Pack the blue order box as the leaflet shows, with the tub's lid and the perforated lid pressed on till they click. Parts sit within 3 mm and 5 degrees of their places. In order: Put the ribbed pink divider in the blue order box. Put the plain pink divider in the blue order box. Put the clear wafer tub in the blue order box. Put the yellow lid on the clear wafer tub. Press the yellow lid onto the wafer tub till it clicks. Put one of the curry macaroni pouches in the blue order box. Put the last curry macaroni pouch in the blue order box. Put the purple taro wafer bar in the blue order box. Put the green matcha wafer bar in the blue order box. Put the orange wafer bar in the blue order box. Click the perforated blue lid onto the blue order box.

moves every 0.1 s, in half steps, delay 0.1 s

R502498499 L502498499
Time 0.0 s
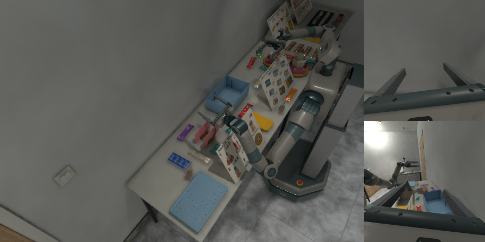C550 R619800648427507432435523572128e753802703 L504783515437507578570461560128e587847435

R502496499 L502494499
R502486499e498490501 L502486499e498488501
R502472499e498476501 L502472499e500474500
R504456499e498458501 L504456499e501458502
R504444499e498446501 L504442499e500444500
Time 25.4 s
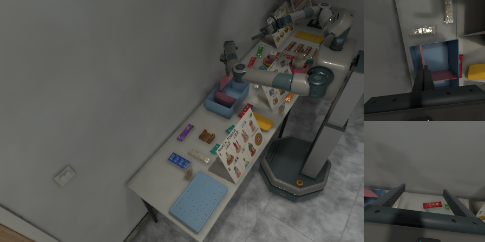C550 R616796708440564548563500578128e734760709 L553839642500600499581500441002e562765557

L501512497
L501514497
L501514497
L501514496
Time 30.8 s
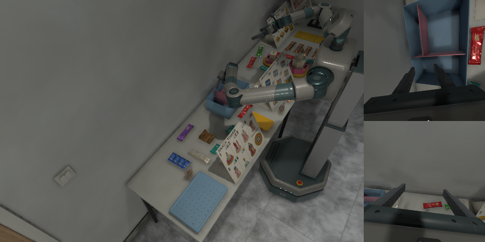C550 R616796708440564548563500578128e734760709 L534847605473594522579535450064e547771506

L421492328524436526500
L421492328527428523500
L420492326528424520500
L422494326529422518500e539514373
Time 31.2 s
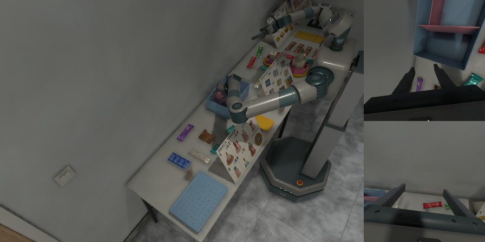C550 R616796708440564548563500578128e734760709 L522846579453585522584551481064e549774481

L424492325530422513500e543508382
L426494324532422508500e544498388
L429494326534424506500e548494391
L430496325534426501500e549484395
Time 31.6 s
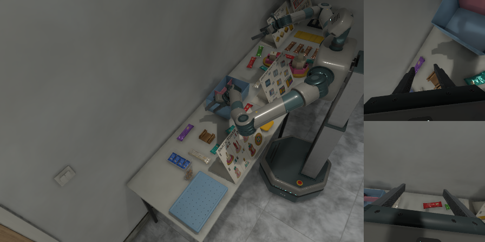C550 R616796708440564548563500578128e734759709 L510845553439579512579557524064e556775461

L432498324535430497500e551480401
L433498326533432491500e549470407
L433498326532438487500e548466416
L438498335528444482500e541460429
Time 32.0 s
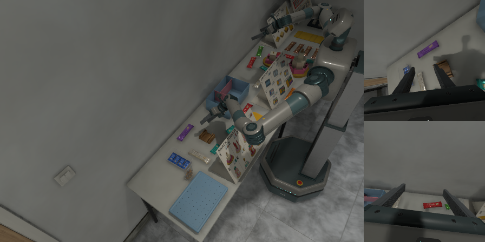C550 R615796708440564548563500578128e734760709 L498845526437578503562548562064e564772444

L443500344525452481500e538462439
L454498370521464480500e531472454
L465498398516474484500e521480470
L478498436509484489500
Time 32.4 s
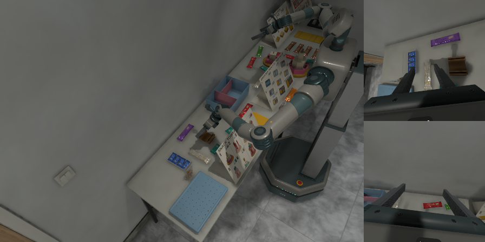C550 R615796708440564548563500578128e734760709 L489845501446584498546532583064e570766434

L490498465504492494500
L497498486
hold
hold
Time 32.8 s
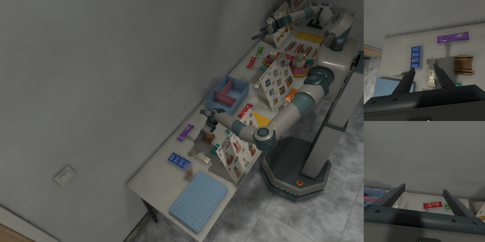C550 R615796708440564548563500578128e734759709 L486845493450587498542526587064e572765431

hold
hold
hold
L503498503
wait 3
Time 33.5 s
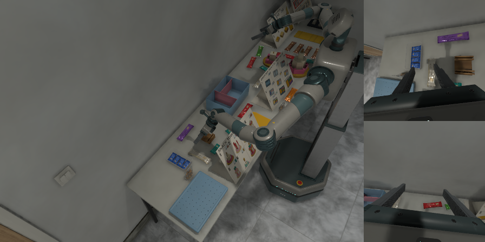C550 R615796708440564548563500578128e734759709 L486845493450587498542526587064e572765431

hold
B500502499
B502511496
B504526491
B506541486
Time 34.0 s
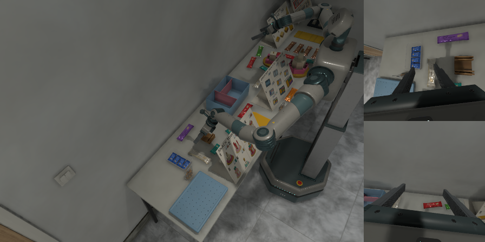C550 R616796707440564548563501578128e734759707 L485845494450587498542527587064e571765430

B507552482
B509559480
L500500496 B509562479
R505500502500502500500 B509560479
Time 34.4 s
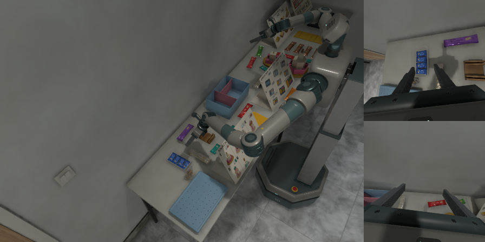C550 R610795695442564551567500575128e728760690 L470845488450587500546526585064e553765422

B508553481
B507542485
R506500504 B504529490
B502514495
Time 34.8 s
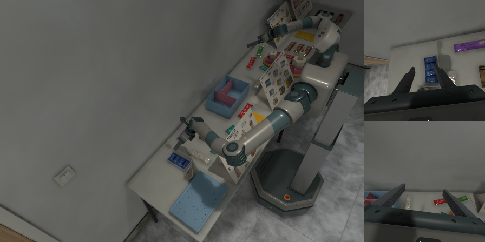C550 R603795682446564555571500570128e722760672 L453846483450587503551526582064e532765412

hold
hold
hold
hold
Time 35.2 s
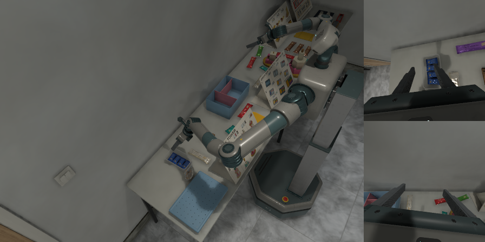C550 R604796681446564555572500570128e721759668 L451845483450587503551526582064e529765411

hold
hold
hold
hold
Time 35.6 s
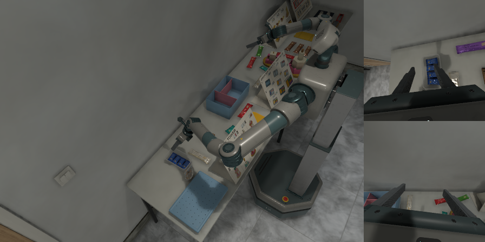C550 R603795681446564555572500570128e720760669 L450845483450587503551526582064e529765411

hold
hold
hold
L497514499499500489500
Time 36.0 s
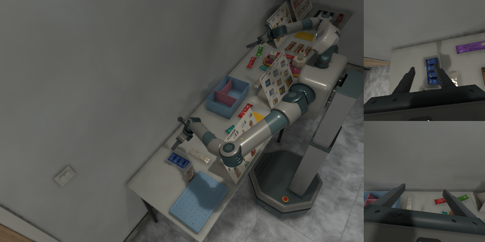C550 R603795681446564555572500570128e720760669 L450845483450587503551526582064e529765411

L493532499499500478500
L491552500497500461500
L489564501495500447500
L491566500496500440500
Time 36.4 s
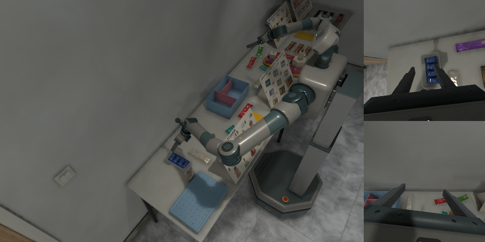C550 R603795681446564555572500570128e721760669 L449849483458591503553522582064e527766414

L492564502497500437500
L495554503498500448500
L495546504498500459500
L499528503
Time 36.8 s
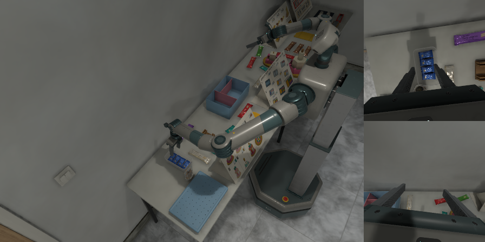C550 R603796681446564555572500570128e720760669 L447860483489599501558506581064e519772430

L500514500499500487500
hold
hold
hold
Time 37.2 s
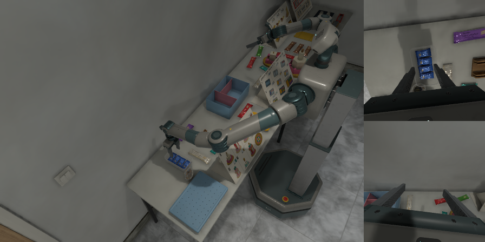C550 R603796681446564555572500570128e721759669 L447864483500600500558500581064e517774439

hold
L504516498
L507534497
L513560494
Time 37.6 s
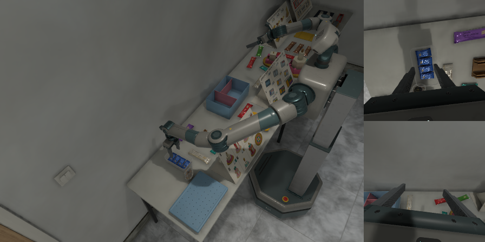C550 R603795681446564555572500570128e721759669 L447865483500600500558500581064e517775439

L514576493501500502500
L511578495
L507572497
L504558498
